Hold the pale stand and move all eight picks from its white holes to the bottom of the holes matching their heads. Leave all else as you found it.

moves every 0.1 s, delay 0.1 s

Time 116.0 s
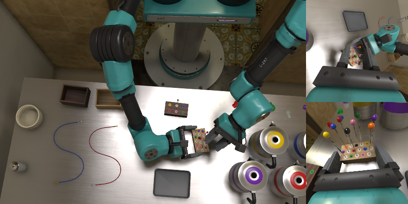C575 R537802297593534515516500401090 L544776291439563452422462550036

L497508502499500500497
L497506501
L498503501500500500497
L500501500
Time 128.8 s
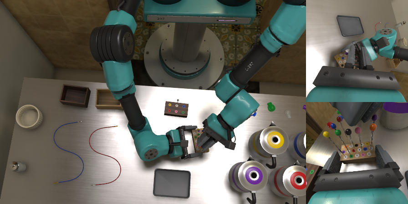C575 R537802297593534515516500401090 L536777289438556445422462550014

L513492512500505500500
L516497521500508500500
L513501519500507500500
L508503511500505500500
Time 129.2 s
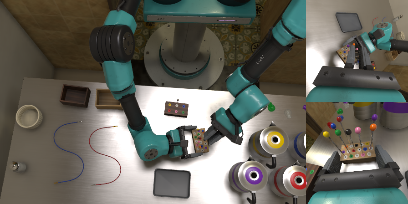C575 R537802297593534515516500401090 L541774295434556451427463557014

L502506506
L499508504
L497510503
L497510502
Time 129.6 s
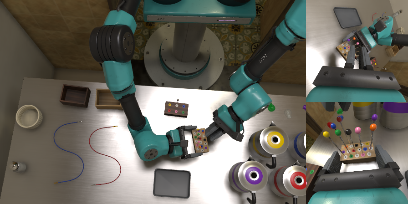C575 R537802297593534515516500401090 L542777298432556453428463559014

L497508502
L498505501
hold
hold
